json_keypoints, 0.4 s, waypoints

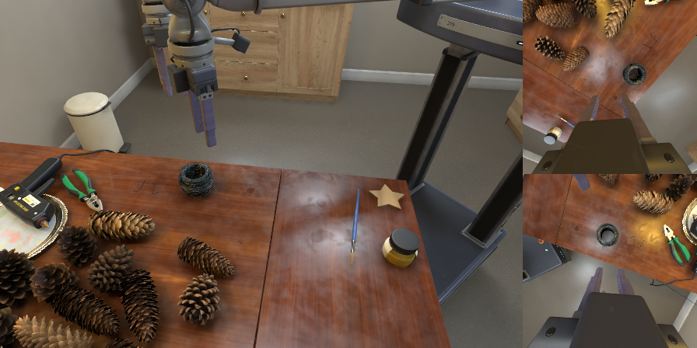R 785 -350 224, 5 15 -99, 86 -51 -3, 26. L 815 -169 221, 0 0 -100, -8 -100 0, 42. Camera 1021 290 563, -44 -60 -67, -80 59 0
{"right": {"points": [778.6, -368.5, 342.0, 765.2, -338.1, 224.4, 805.1, -362.1, 222.9]}, "left": {"points": [815.4, -169.3, 340.6, 812.7, -200.0, 220.5, 817.8, -138.2, 220.6]}}

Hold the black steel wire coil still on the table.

{"right": {"points": [814.4, -350.7, 342.2, 800.5, -320.6, 224.6, 844.0, -336.9, 224.4]}, "left": {"points": [819.2, -230.8, 340.6, 816.4, -261.2, 220.4, 822.4, -199.5, 220.7]}}
